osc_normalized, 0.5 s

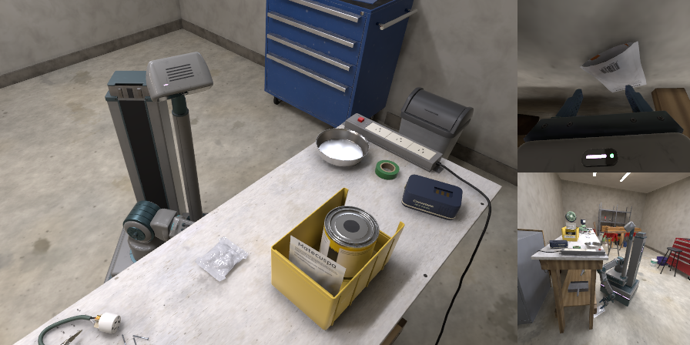R 48 453 69, 48 40 -78, -71 70 -8, 80. Camera 933 396 1589, -74 0 -67, -1 100 1

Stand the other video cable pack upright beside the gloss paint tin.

[-0.025, 0.070, 0.005, -0.318, 0.282, 0.329, -1.00]
